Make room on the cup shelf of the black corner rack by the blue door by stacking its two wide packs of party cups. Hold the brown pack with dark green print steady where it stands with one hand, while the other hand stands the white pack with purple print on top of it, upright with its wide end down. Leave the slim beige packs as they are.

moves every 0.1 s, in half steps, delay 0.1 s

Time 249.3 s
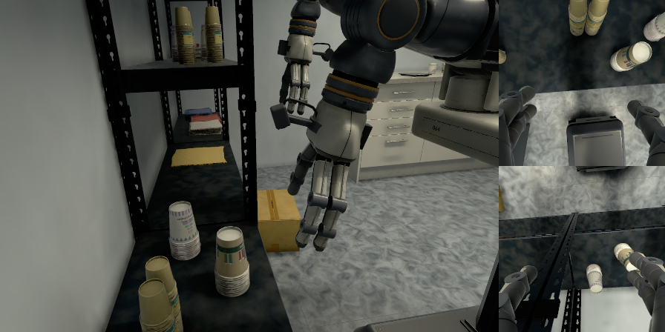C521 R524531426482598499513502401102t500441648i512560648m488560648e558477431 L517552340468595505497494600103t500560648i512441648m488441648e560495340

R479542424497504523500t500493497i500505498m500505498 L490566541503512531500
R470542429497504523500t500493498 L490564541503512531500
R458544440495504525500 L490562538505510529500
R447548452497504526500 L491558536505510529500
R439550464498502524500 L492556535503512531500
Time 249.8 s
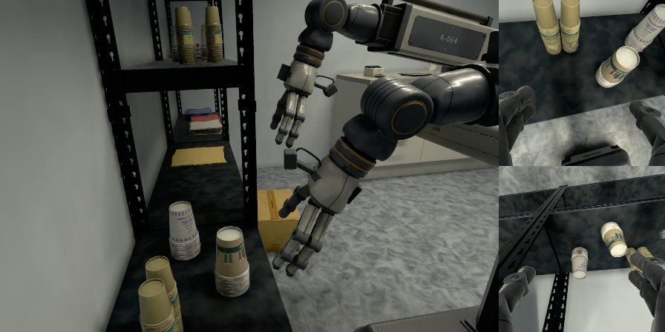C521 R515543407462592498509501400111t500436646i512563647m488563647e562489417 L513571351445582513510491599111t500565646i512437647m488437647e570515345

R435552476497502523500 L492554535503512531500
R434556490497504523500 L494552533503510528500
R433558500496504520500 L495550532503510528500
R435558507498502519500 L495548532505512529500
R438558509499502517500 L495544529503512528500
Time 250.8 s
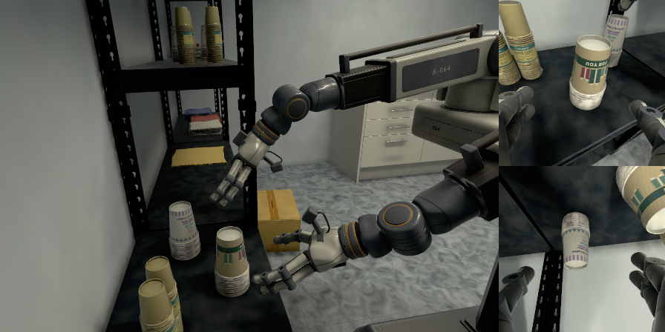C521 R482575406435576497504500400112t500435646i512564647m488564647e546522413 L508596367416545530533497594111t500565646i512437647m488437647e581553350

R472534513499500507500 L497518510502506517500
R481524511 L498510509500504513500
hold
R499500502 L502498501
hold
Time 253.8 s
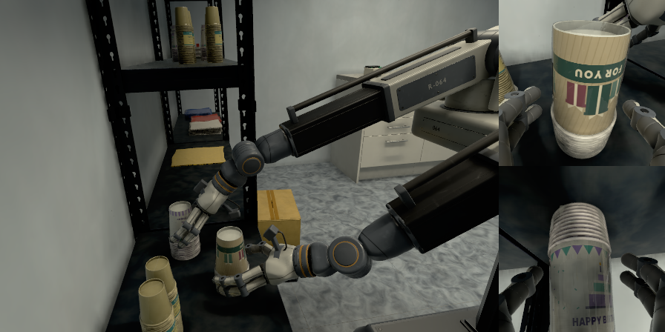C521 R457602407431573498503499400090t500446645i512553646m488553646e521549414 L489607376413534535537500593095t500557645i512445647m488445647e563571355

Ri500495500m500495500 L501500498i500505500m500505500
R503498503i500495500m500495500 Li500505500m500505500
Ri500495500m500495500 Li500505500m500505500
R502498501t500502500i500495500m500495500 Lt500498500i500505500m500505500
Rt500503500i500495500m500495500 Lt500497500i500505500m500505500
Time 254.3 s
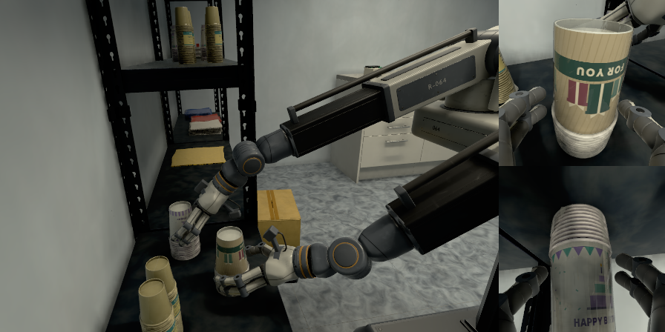C521 R457603408431573498503500400078t500451645i512546646m488546646e522549414 L489607376413534535537500593084t500551645i512451647m488451647e563571355

Rt500504500i500495500m500495500 Lt500496500i500505500m500505500
Rt500504500i500495500m500495500 Lt500496500i500505500m500505500
Rt500503500i500495500m500495500 Lt500496500i500505500m500505500
Rt500505500i500495500m500495500 Lt500501500i500505500m500505500
Rt500505500i500500501m500495500 Li500505500m500499500
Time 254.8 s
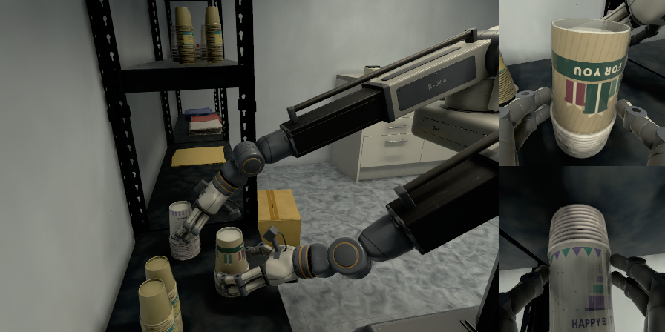C521 R457603408431573498503499400066t500456645i512539646m488539646e522549414 L489607376413534535537500593072t500547645i512459647m488457647e563571355

Rt500499500m500495500 Li500505500m500499500
Rt500501500i500499500m500499500 Li500505500m500499500
Rt500505500i500494499m500497500 Lt500496500i500501500m500502500
Rt500511499i500492499m500494499 Lt500491500i500504499m500506499
Rt500513499i500491499m500492499 Lt500486500i500507499m500509499
Li500509498
Rt500512499i500490499m500491499 Lt500487499i500510498m500509499
Li500510499
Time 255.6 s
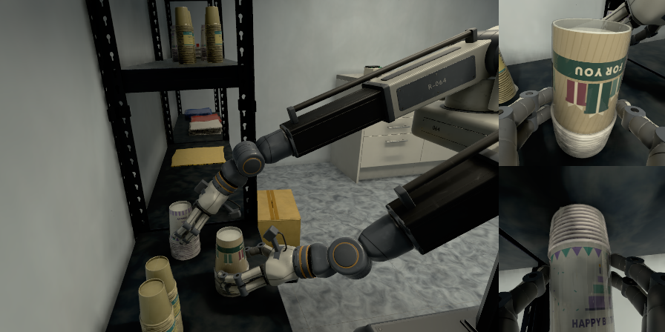C521 R457603408431573498503499400062t500458646i512538647m488535647e522549414 L489607376413534535537500593069t500547646i512463646m488459646e563571355

hold
L503496500
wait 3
R501482498
R503464497
R507444495
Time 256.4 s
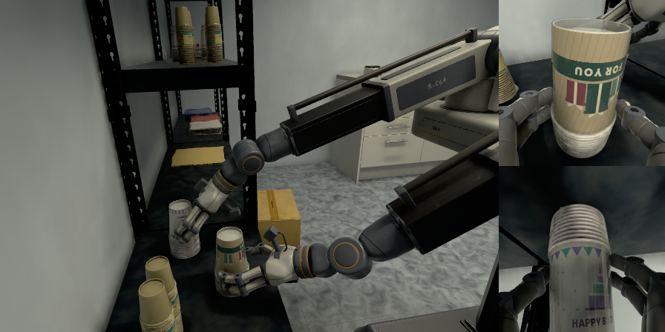C521 R457602408431573498503500400061t500458646i512538647m488535647e522548414 L489607376413534535537500593069t500546645i512463647m488459646e563571355

R510432490
R515422484500502500500
R522418476500504500500
R528418469502506501500
R533422462502506501500
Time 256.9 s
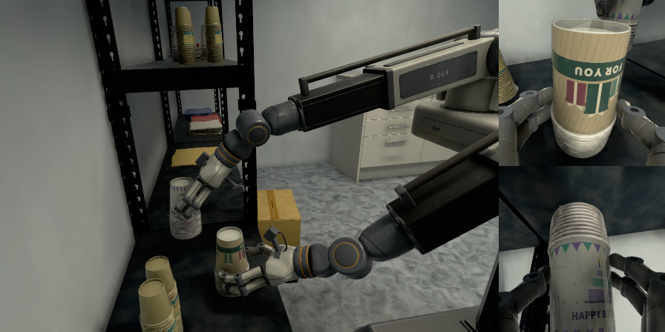C521 R461582403431573499501500400061t500459646i512538647m488535647e525533411 L489607376413534535537500593069t500546645i512463647m488459646e563571355

R540428457500508500500
R545436454500508500500
R552446449500508500500
R558458444500510500500
R562472442500510500500
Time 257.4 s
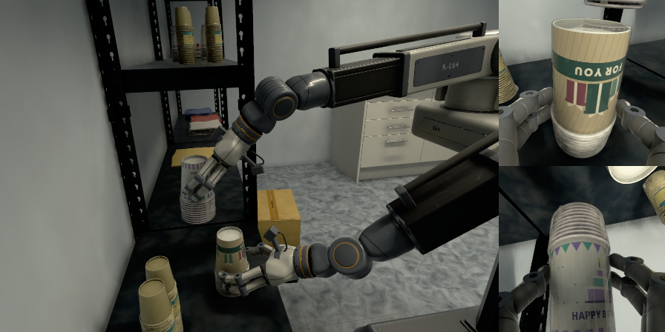C521 R473565391431573504494500400060t500459646i512538647m488535647e536518399 L489607376413534535537500593069t500546645i512463647m488459646e563571355

R564486444500510500500
R557500451500508500500
R547508461500506500500
R533512472
R522512482
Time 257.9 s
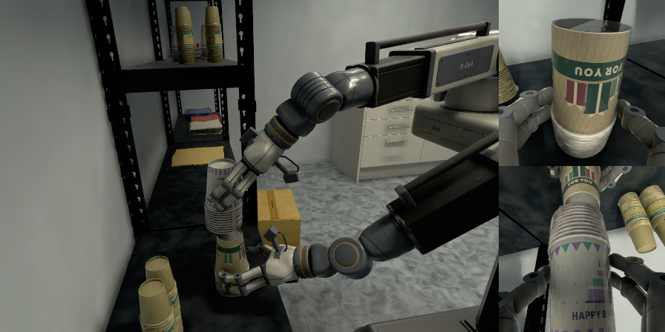C521 R487564378432572510486500401061t500459646i512538647m488535647e549516386 L489607376413534535537500593069t500546645i512463647m488459646e563571355

R510506490
R504500498
R502498501
hold
hold
R499500502498500496500
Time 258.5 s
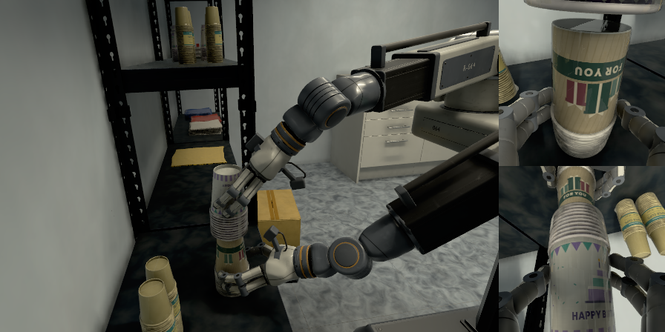C521 R489566376432573510486500401060t500459646i512538647m488535647e552518384 L489607376413534535537500593069t500546645i512463647m488459646e563571355

R496504502495500493500
R493506502495500493500
R496506502497500495500
R500506500
R502508501
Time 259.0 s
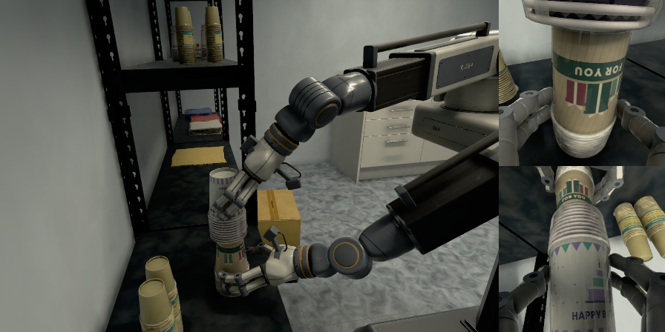C521 R488568377436576507486498401060t500459646i512538647m488535647e549518385 L489607376413534535537500593069t500546645i512463647m488459646e563571355

R502508501
R502496501
hold
hold
hold
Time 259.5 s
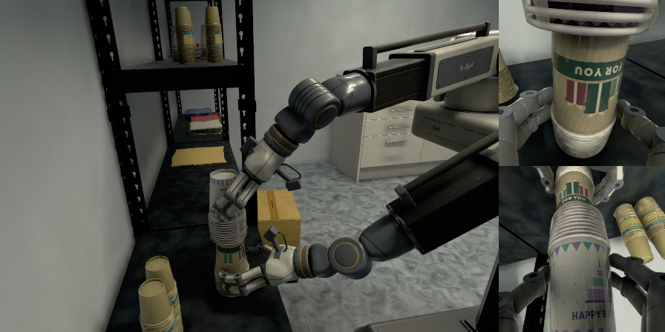C521 R488568377436576507486498401060t500459646i512538647m488535647e548518385 L489607376413534535537500593069t500546645i512463647m488459646e563571355

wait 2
Rt500508499i500493499m500494499
R503496500t500502500i500498500m500499500
Rt500499500i500501500m500501500
Rt500498500i500503500m500503500
Rt500497500i500504500m500504500
R503496500t500495500i500506500m500507500
R506496499t500487500i500513500m500516500
R508494499t500490500i500512500m500515500
R518488499
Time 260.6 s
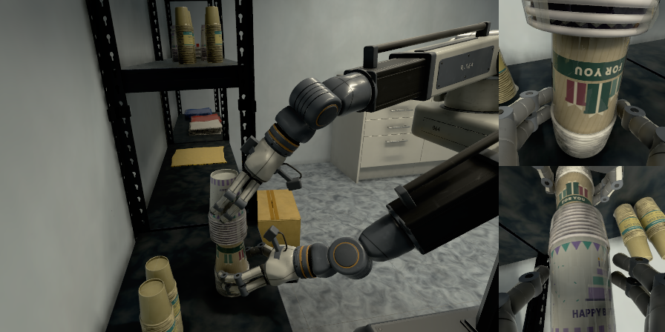C521 R488568376436576507486498401077t500451646i512546647m488544647e549518385 L489607376413534535537500593069t500546645i512463647m488459646e563571355

R532480498
R553468494
R569460491
R577454490
R580452490
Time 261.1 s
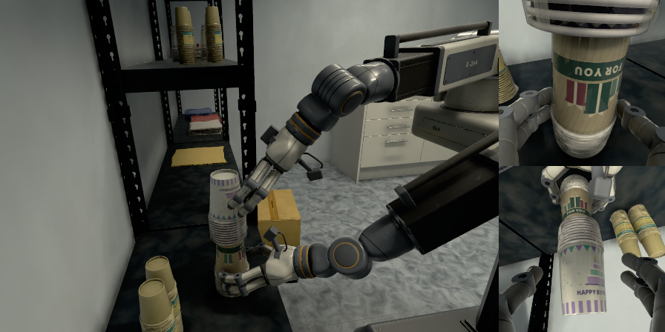C521 R499562375435576507486498401092t500445646i512554647m488554647e559513385 L489607376413534535537500593069t500546645i512463647m488459646e563571355

R576456492
R569460491
R555468493
R539478496
R520488498
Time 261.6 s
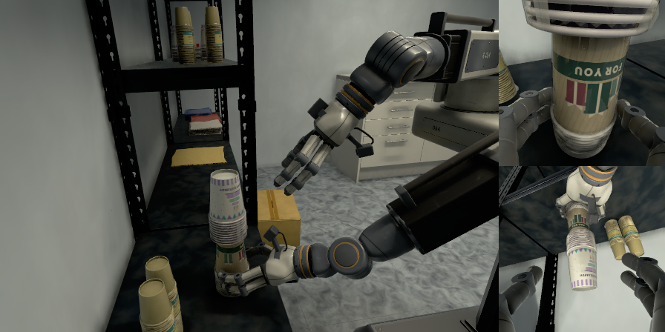C521 R517552373435576507486498401092t500445646i512554647m488554647e577504385 L489607376413534535537500593069t500546645i512463647m488459646e563571355

R506494499
hold
hold
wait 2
Lt500494500i500505500m500505500
L503496500t500501500i500501500m500501500
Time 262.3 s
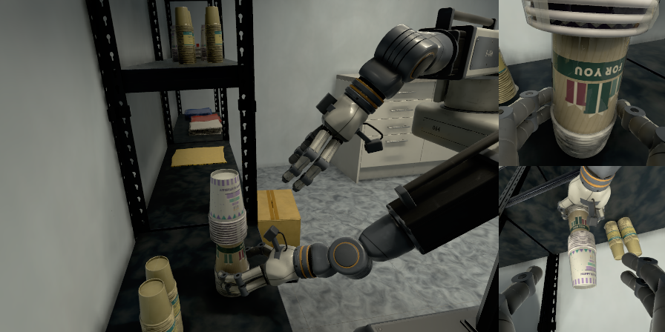C521 R520550373436576507486498401092t500445646i512554647m488554647e578503384 L489607376413534535537500593069t500546645i512463647m488459646e563571355

Lt500502500i500499500m500498500
Lt500502500i500497500m500497500
L503498500t500503500i500496500m500496500
Lt500507500i500488500m500491500
L503498500t500514500i500481500m500485500
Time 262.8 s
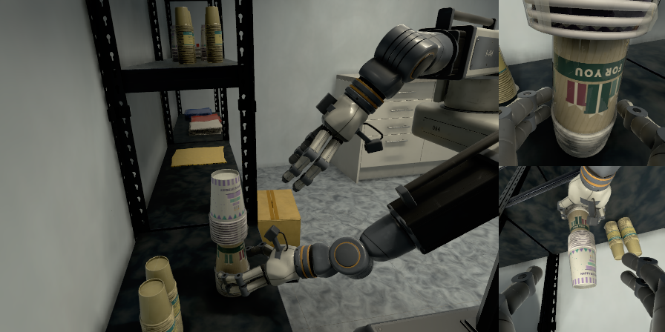C521 R520550373436576507486498401092t500445646i512554647m488554647e578503384 L489607376413534535537500593076t500550645i512459647m488455647e563571355

L507496498t500509500
L519492492
L534490486
L555486480
L571482473
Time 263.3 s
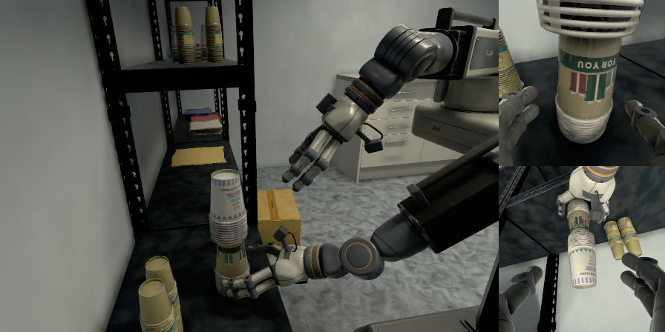C521 R520550373436576507486498401092t500445646i512554647m488554647e578503384 L493606374413534535537500593102t500560646i512441647m488442647e567570354

L579478469
L579480469
L559486478
L526492490
hold
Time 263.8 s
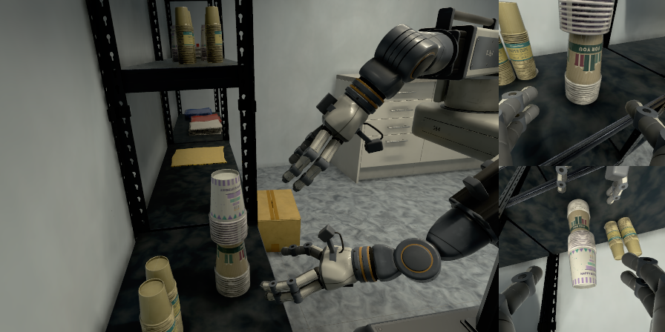C521 R520550373435576507486498401092t500445646i512554647m488554647e578503384 L513601367413534535537500593102t500560646i512441647m488442647e585564348

hold
hold
hold
hold
hold
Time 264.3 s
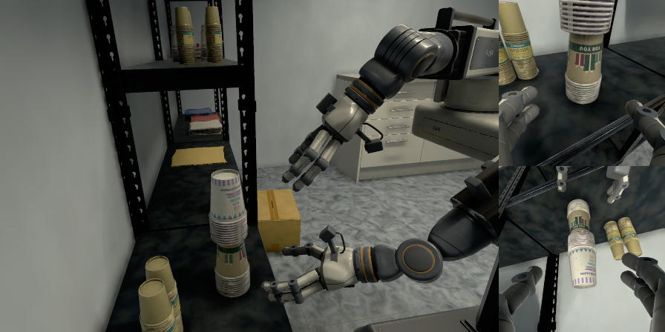C521 R520550373436576507486498401092t500445646i512554647m488554647e578503384 L513601366413534535537500593102t500560646i512441647m488442647e585564347

hold
hold
hold
hold
hold
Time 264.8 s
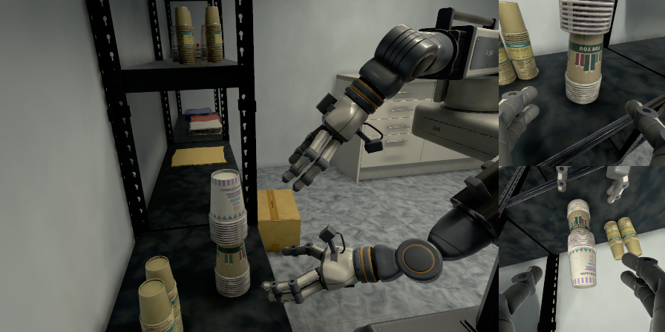C521 R520550373436576507486498401092t500445646i512554647m488554647e578503384 L513601366413534535537500593102t500560646i512441647m488442647e585564348

done
